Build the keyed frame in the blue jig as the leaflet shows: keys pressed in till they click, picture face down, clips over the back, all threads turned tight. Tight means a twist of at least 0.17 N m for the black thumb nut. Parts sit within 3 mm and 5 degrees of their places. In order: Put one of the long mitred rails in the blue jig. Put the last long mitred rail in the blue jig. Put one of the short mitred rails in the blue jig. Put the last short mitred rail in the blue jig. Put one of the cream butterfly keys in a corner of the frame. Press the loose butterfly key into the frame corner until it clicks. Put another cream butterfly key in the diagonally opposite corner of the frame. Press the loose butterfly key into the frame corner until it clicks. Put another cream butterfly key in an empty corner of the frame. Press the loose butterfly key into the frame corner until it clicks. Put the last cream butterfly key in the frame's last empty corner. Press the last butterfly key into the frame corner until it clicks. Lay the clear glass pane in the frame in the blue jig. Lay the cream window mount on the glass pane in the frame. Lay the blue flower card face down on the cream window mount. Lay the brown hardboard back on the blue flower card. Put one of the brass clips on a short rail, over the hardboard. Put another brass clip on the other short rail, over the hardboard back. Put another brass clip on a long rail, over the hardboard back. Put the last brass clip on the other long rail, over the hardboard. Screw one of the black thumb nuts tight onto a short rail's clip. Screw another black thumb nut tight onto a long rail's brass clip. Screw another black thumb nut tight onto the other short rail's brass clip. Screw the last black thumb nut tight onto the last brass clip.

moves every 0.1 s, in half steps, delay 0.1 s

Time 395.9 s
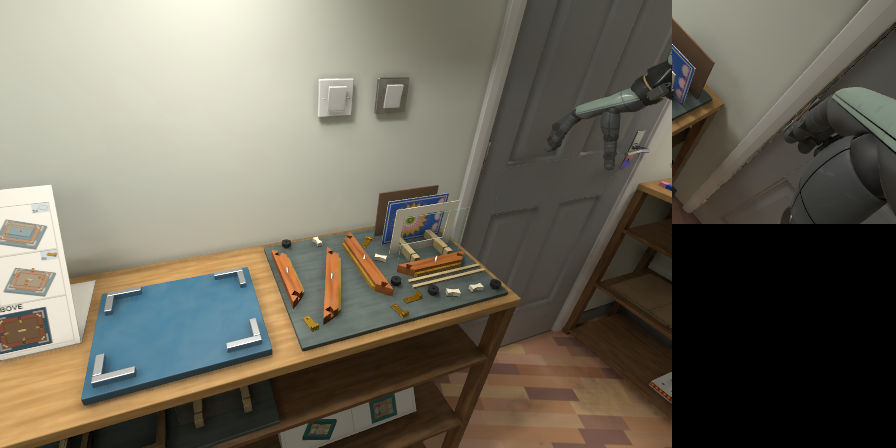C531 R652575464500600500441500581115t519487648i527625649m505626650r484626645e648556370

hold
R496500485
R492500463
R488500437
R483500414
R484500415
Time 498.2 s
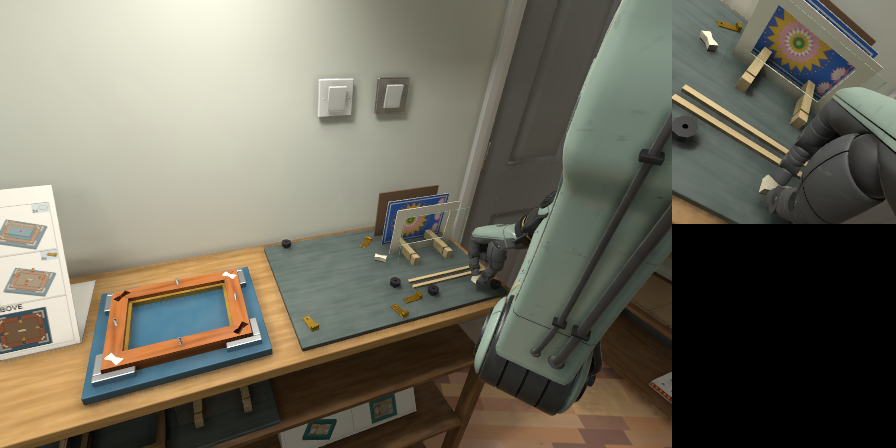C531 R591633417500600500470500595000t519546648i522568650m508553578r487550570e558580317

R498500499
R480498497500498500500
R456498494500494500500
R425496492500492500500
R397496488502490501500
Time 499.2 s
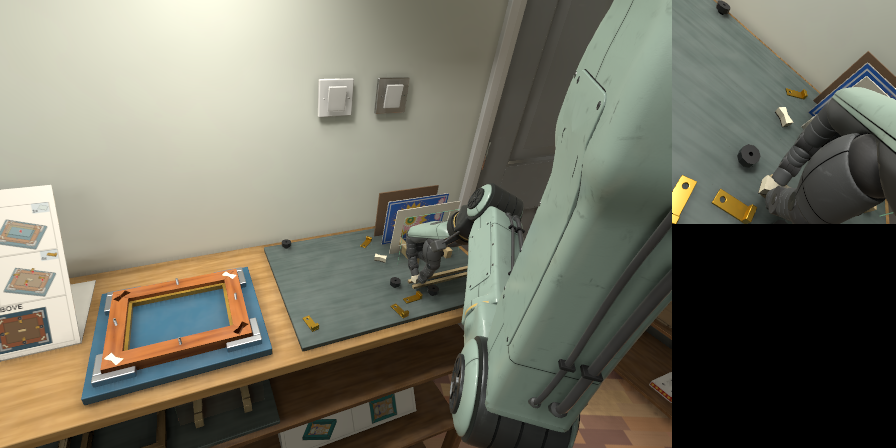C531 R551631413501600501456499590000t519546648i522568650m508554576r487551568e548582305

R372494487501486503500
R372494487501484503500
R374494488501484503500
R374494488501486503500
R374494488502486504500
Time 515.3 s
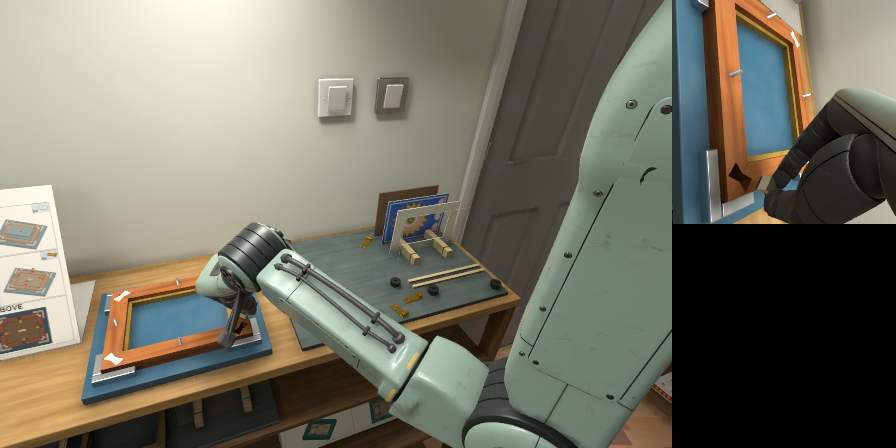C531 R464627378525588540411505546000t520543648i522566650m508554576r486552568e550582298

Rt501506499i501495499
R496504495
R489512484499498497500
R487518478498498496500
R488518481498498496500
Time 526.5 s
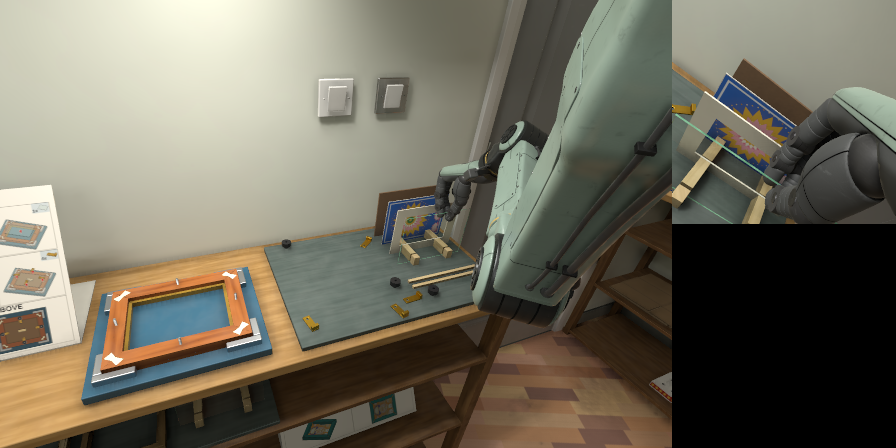C531 R575611448497600507463493593000t519546649i531565651m508565650r487549579e562573339

Rt502516494i498493497m499495497r500500496
Rt502520492i498490496m499492496
R500496500t502518493r500500496
R500484500t502518493i498490496m500491496r500500497
R500472500r500500497
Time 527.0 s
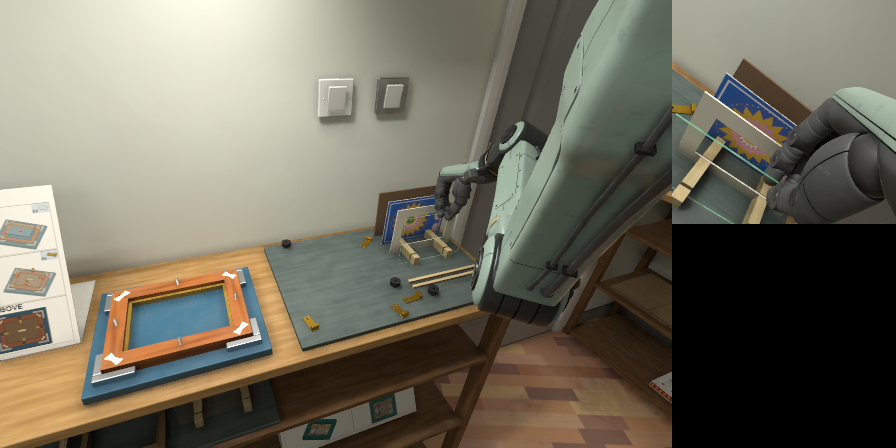C531 R575611448497600507463493593000t519549648i531564650m508565649r487549575e562573339

R500464500m499492497r500501497
R500460500
R500462500r500501497
R500468500
R500482500m500492496r500501497
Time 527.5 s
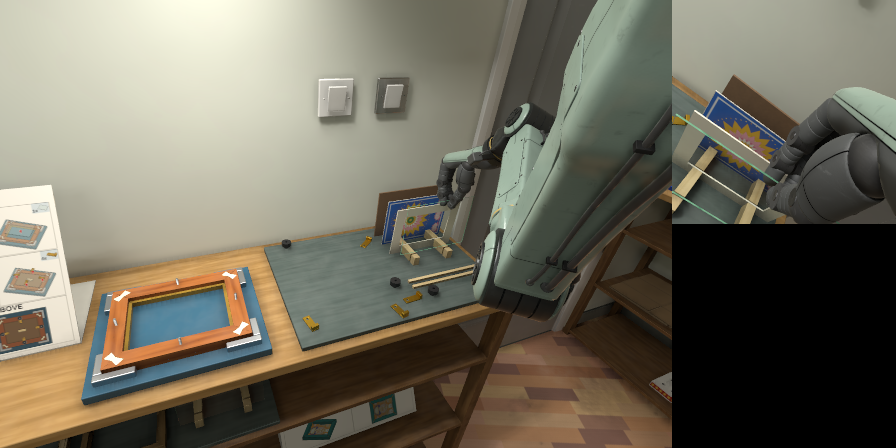C531 R575602448498600507463492593000t519549648i530564650m507564649r486550571e563572341

hold
hold
R476498493499502502500
R450498481
R424498470500504500500
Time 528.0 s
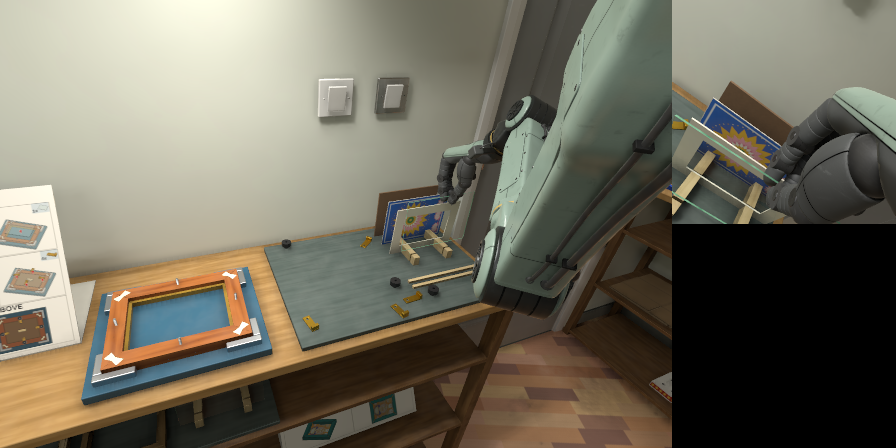C531 R572600447497600507464493593000t519549648i530564650m508564649r486551568e560573340

R405498463
R397498461500504500500
R399498462500504500500
R399496462500504500500
R399496462499504502500
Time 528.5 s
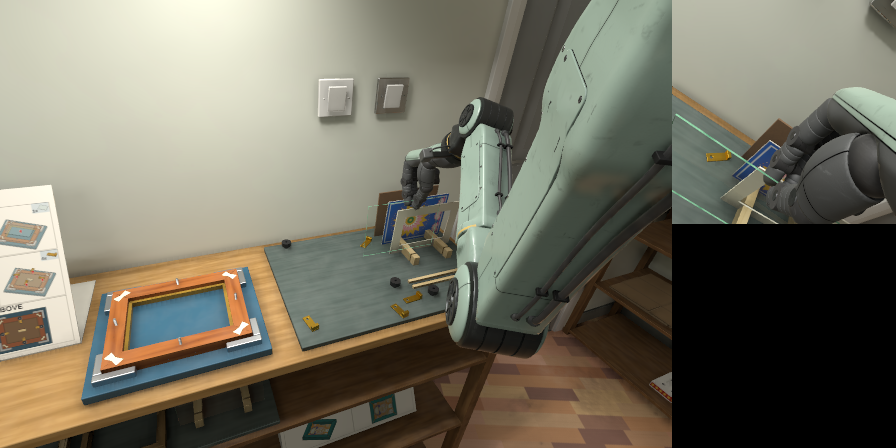C531 R549599438498600507467493594000t519549648i530564650m508564649r486551568e551578329

R399498462499504502500
R399498462499504502500
R399498462
R401498463499502502500
R400496464499504502500
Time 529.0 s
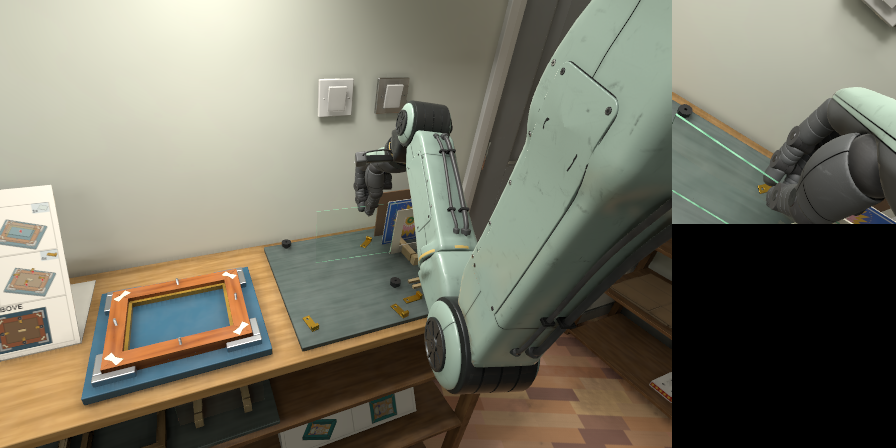C531 R521599428498600507471493595000t519549648i530564650m508564649r486551568e544581319

R398496463499504502500
R399498462499504502500
R399498462500504500500
R399496462500504500500
R401496463499504502500
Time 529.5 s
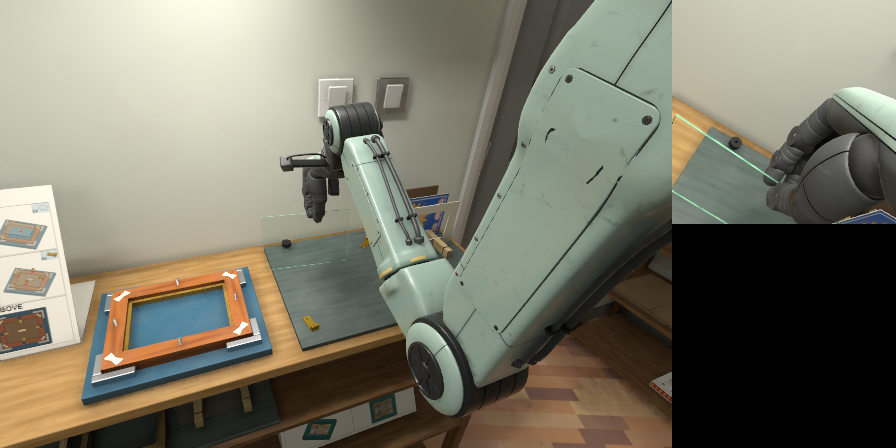C531 R490598416499600507476493597000t519549648i530564650m508564649r486551568e537581316

R401496463
R399498462499504502500
R398496463
R399496462499504502500
R399496462499504502500
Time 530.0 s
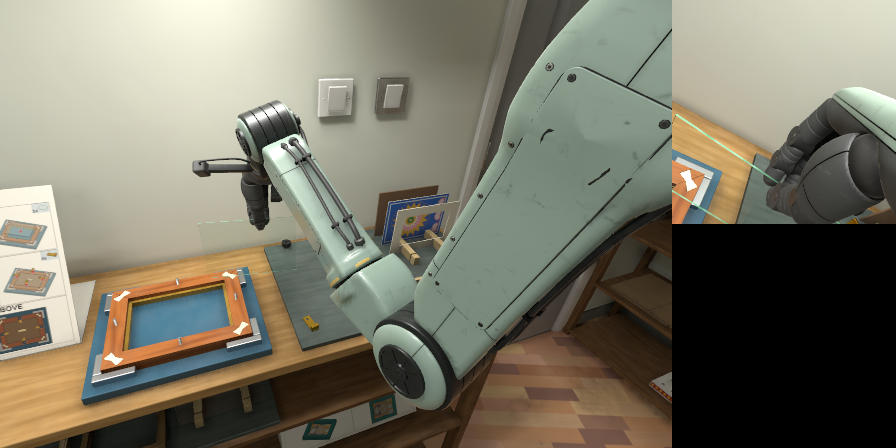C531 R465597407499600507479493598000t519549648i530564650m508564649r486551568e530580318

R401498463499504502500
R403502464
R409506465499502502500
R430514473500502500500
R455520482500502500500
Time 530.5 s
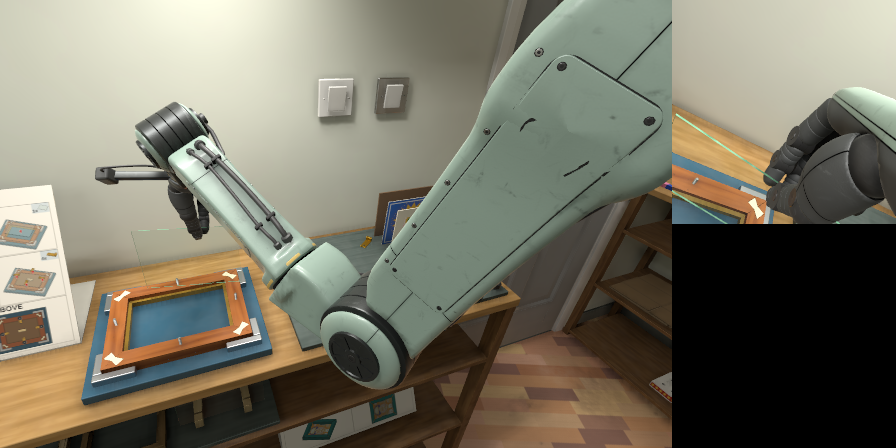C531 R438598397499600506483494598000t519549648i530564650m508564649r486551568e515575320

R477514491
hold
hold
hold
R503512499501500503500
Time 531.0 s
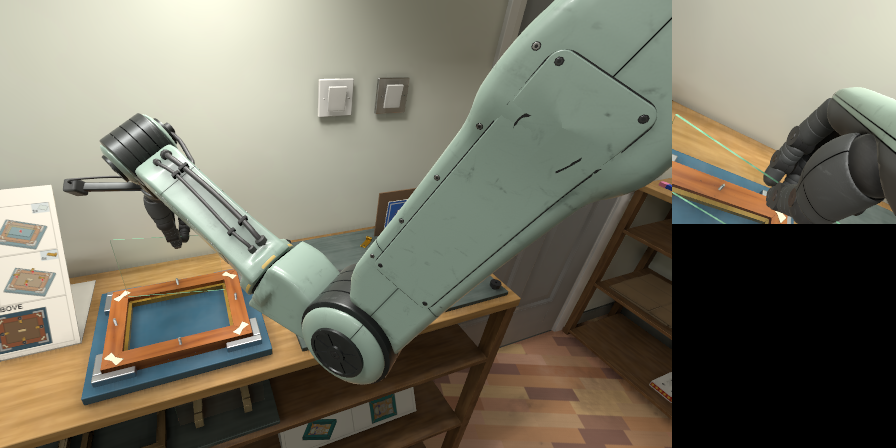C531 R432601394499600506484494598000t519549648i530564650m508564649r486551568e512574320

R500522500503498502500
R500520504506490501500
R498512508510480504500
R498506511514474504500
R497502512516474505500
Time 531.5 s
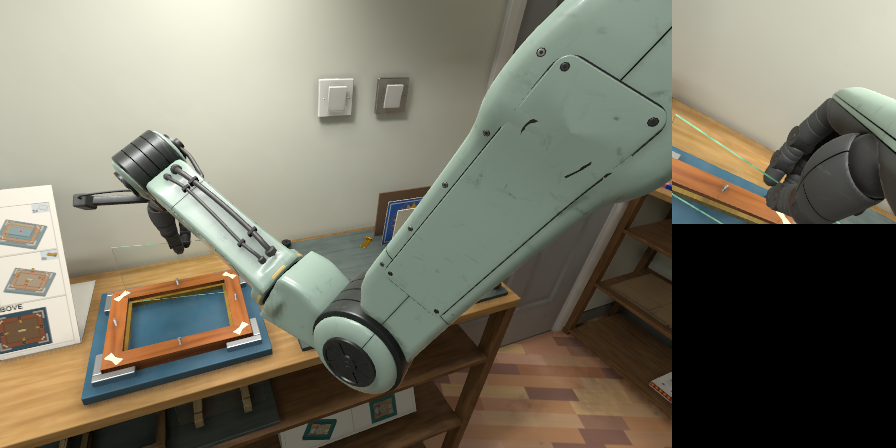C531 R432605395497599510476489597000t519549648i530564650m508564649r486551568e516576319

R501502505513482506500
R503504495509492505500
R505506489509498505500
R504504490510500504500
R503502495
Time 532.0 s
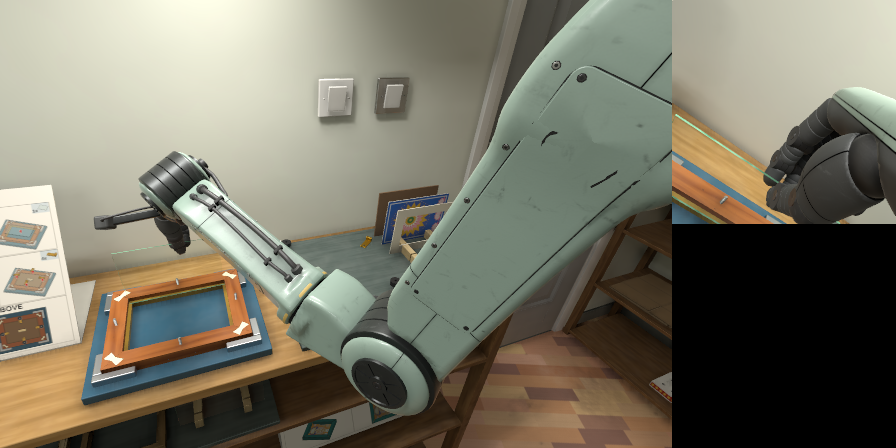C531 R432606396491597520464478590000t519549648i530564650m508564649r486551568e523579315

R501500498
hold
hold
R504508486510502504500t501509497i499495498m499496498
R511514471517502506500t499500500i500499500m500499500
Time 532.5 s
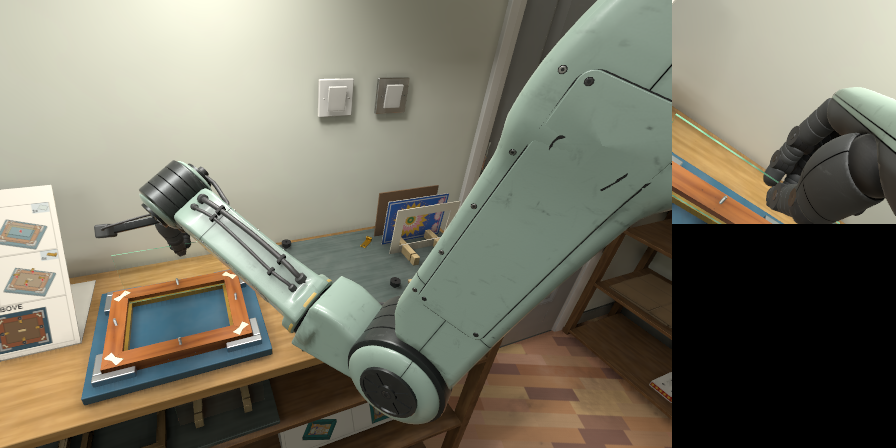C531 R432606396490597523464475590000t519549648i530564650m508564649r486551568e524579314

R514520462516500505500t500499500i500501500m500501500
R515528464511500505500i500501500
R512534470506500501500t501500500i500501500m500501500
R509534473t500499500i500502500m500501500
R510532476502500501500t500496500i500506500m500505500r500500501
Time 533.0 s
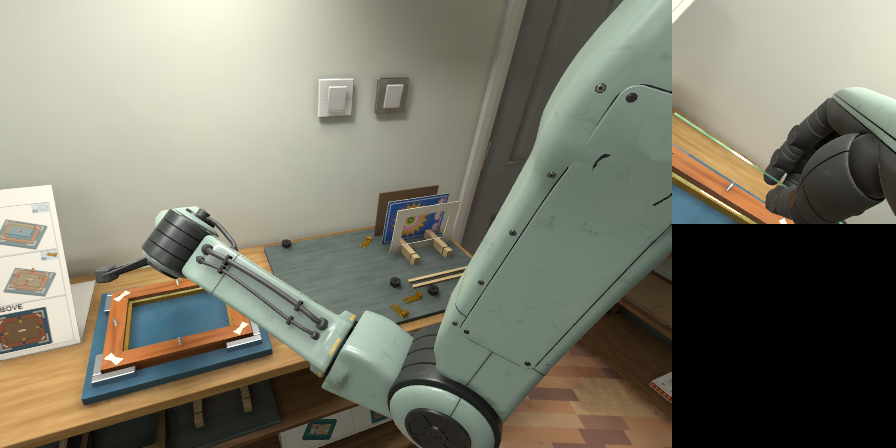C531 R435612387487593535466463586001t519546649i531566650m508566649r486551568e535582305

R510532476t500491500i500509500m500509500r500498506
R510534476t501486499i500511500m500511500r500499506
R508534479t501483499i500511500m500511501r500499507
R505536484t500485499i500508500m500508501r500499506
R505532489t500490499r500499505
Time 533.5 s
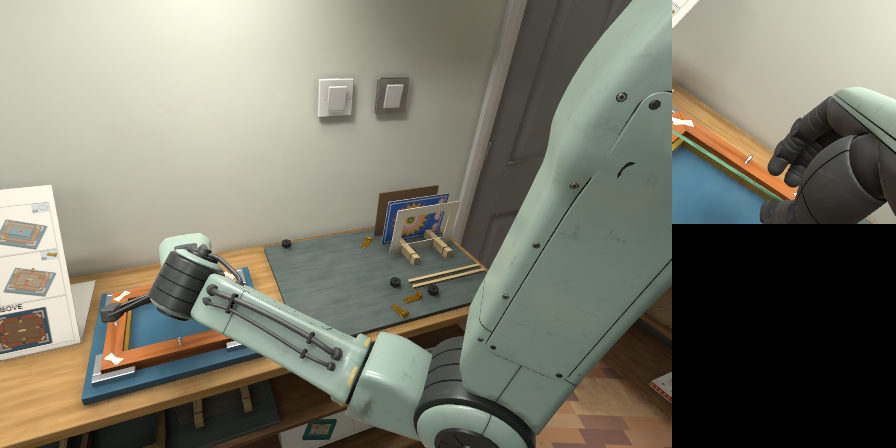C531 R438620381486593535466462586028t520531648i531578650m508578649r486549574e539582303

R505528489m500502500
R504526490t500499500
R504522493t500503501
R504520493t500505501
R504514490t500506501
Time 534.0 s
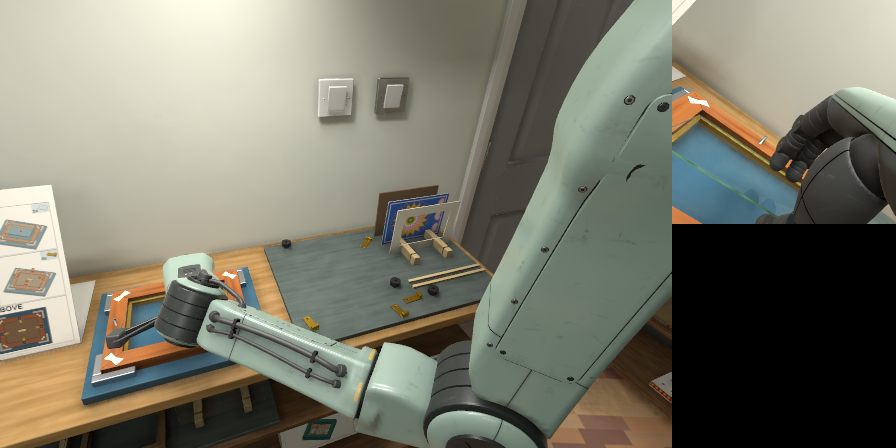C531 R439629378486593535466462586042t520522648i531583650m508583650r487548579e541582302

R505506489t500506500
R505502489t500505500
R505500489t500504500
R506498487t500503500
R504498486t499503500
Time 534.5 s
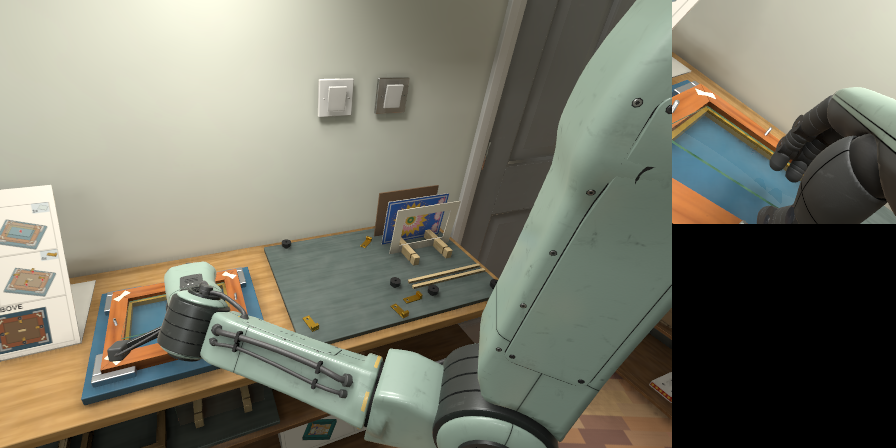C531 R440630376486593535466462586035t520529649i531583650m508583650r487548579e543582301

R506496487
R506490487
R506476487t500501500
R504468490t500499500
R501480494
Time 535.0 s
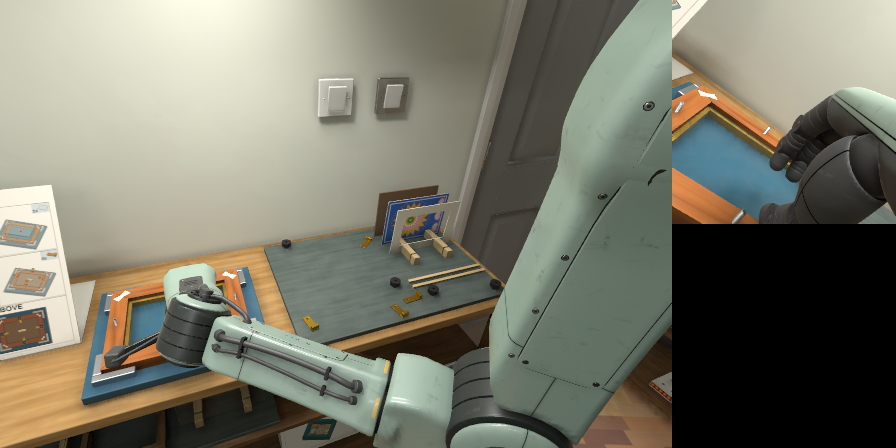C531 R441627372486593535466462586032t519531649i531583650m508583650r487548579e545583300

R501494498
hold
hold
R519496511498500499500t500502500i500498500m500498500
R540490527t500505500i500495500m500494500
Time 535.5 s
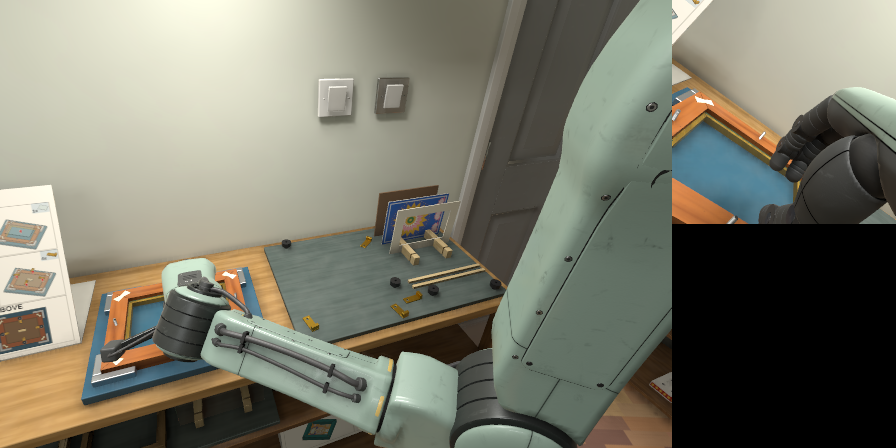C531 R442625371486593535466462586033t519530649i531583650m508583650r487548579e546583300

R567486543497500498500i500495500
R585482557494500499500t500504500i500495500m500495500
R593482559494500499500t500504500i500495500m500495500
R591482558497500498500t500504500i500495500m500496500
R587482558497500498500t500504500m500497500
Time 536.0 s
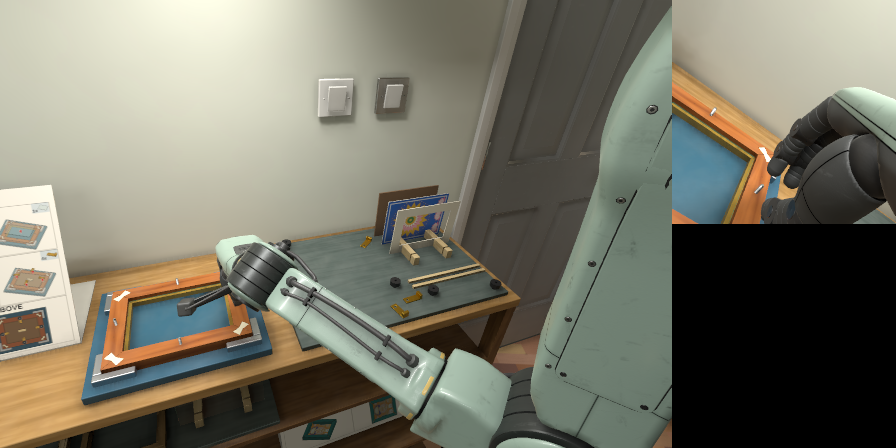C531 R465620386488595530465468588017t519537649i531574650m508574650r487548579e556582293

R585482557497500498500t501504499i500497499m500497499
R585482557498502496500t500499500i500499500m500499500
R585482557498502496500t500500501
R585482557497500498500m500501500
R587482558497500498500t500501500
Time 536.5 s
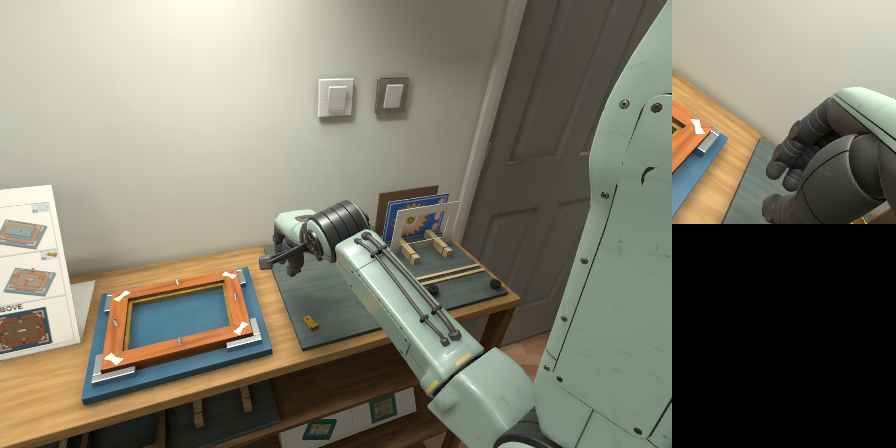C531 R486616400489596526465471589014t519539649i531572650m508572650r487548579e554582288

R587482558496502495500
R591482558496502495500
R595480563495500497500
R599480565495500497500
R600480566493502496500
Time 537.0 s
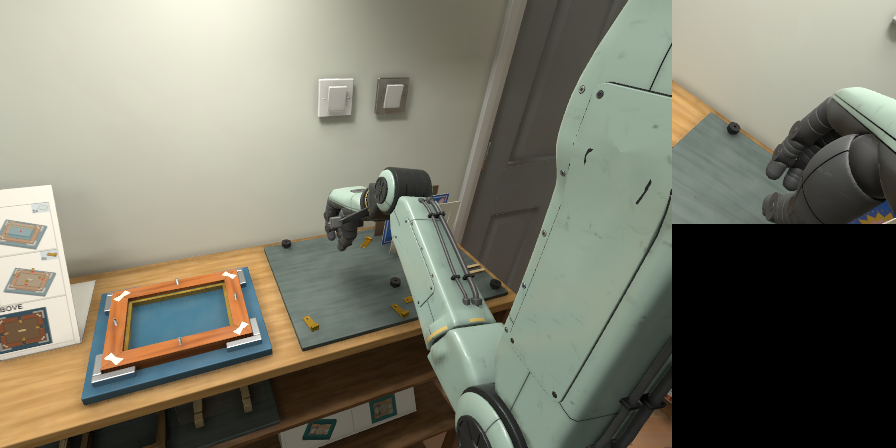C531 R511610416490597522464476590013t520540649i531572650m508572650r487548579e547582295

R600480566493502496500
R600478566496500495500
R602478567496500495500
R602478567493502496500
R600478566493502496500
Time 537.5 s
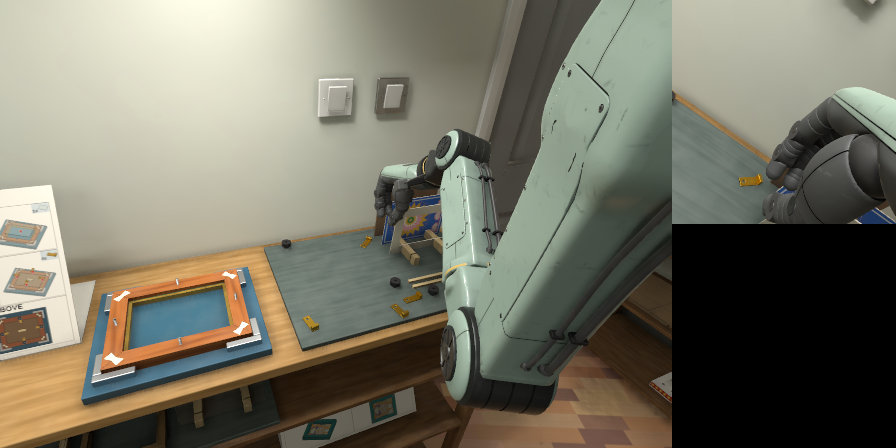C531 R539605434493598516463482591013t520540649i531572650m508572650r487548579e548581316

R600478566495500497500
R599480565495500497500
R596484561495500497500
R579494551
R555508536499502497500
